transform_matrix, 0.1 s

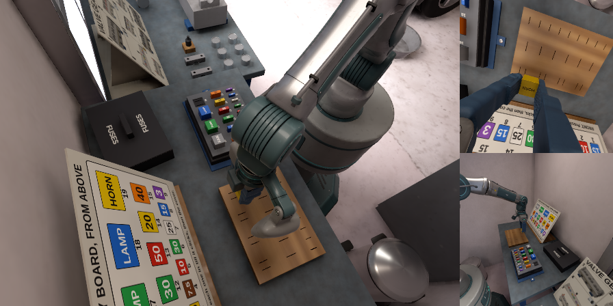R 480 303 972, 0 1 -100, -14 99 1, 27. Camera 602 475 1524, -19 -45 -88, -96 26 7
matrix: -0.991 -0.136 0.001 0.480 -0.136 0.991 0.010 0.303 -0.002 0.010 -1.000 0.972; gripper: 0.027

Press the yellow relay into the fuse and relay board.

matrix: -0.991 -0.136 0.003 0.486 -0.136 0.991 0.001 0.249 -0.003 0.000 -1.000 0.972; gripper: 0.016
